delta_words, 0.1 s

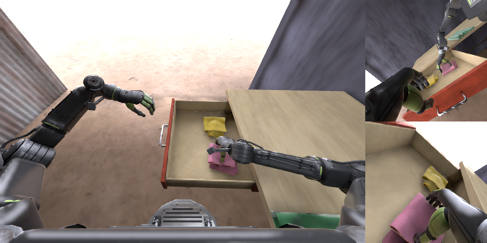R 192 584 302, -1 100 0, 2 0 100, 87, tips 14 -5 123, 20 99 124, 4 94 125, -13 90 122, -28 91 108. L -163 398 399, 44 90 -1, -90 44 3, 31, tips 15 -24 124, 21 -70 125, 4 -70 125, -12 -70 121, -28 -72 110. Base. Head 0 49. Camera 1277, 0 75 66, 100 0 0

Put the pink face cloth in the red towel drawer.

R down 2 close 27t501520503i501486503m500495501r500498500l500498501 L right 0 open 1t500500500i500500501m500500500r500500500l500500500 B500500500
